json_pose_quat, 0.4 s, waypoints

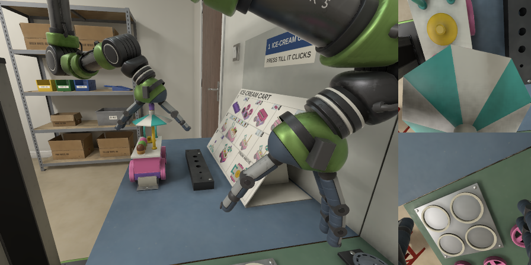R 552 -342 119, -17 5 -98, 93 -33 -17, 126, tips 0 -75 146, 12 74 147, -12 74 147. L 355 4 157, 0 0 -100, 96 -26 0, 126, tips 0 103 127, 12 -102 129, -12 -102 129. Base. Camera 399 -541 313, 17 94 -29, 99 -17 1
{"right": {"position": [0.552, -0.342, 0.119], "rotation": [0.069, -0.814, -0.574, 0.055], "gripper": 0.126, "thumb": [0.000, -0.075, 0.146], "index": [0.012, 0.074, 0.147], "middle": [-0.012, 0.074, 0.147]}, "left": {"position": [0.355, 0.004, 0.157], "rotation": [0.001, 0.795, 0.607, -0.001], "gripper": 0.126, "thumb": [0.000, 0.103, 0.127], "index": [0.012, -0.102, 0.129], "middle": [-0.012, -0.102, 0.129]}, "base": [0.000, 0.000, 0.000]}

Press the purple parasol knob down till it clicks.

{"right": {"rotation": [0.068, -0.815, -0.573, 0.055]}, "left": {"position": [0.355, 0.004, 0.143], "rotation": [0.003, 0.795, 0.607, -0.001], "middle": [-0.012, -0.103, 0.129]}}
